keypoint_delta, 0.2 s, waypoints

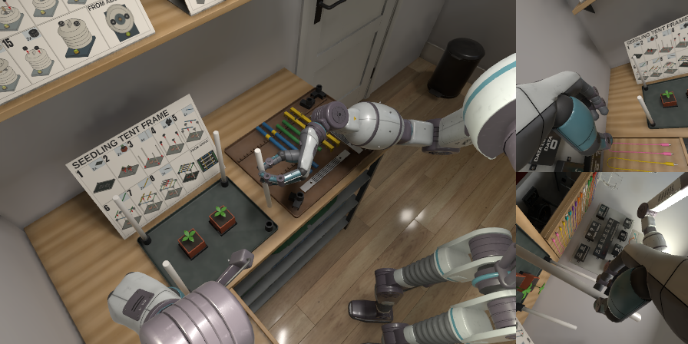R 11 746 514, -97 13 -21, 20 -5 -98, 9, tips 21 43 152, 34 72 154, 7 72 154. L -159 568 114, 0 100 0, 92 0 -40, 36, tips 21 -30 153, 34 -86 155, 9 -86 154. Base. Camera 1003, -1 82 57, 100 1 0

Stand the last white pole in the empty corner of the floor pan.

R514519476503473474502475493t504535485i496481492m500482491 L500500500496500501504500498t500500500i500500499m500500500 B500500500
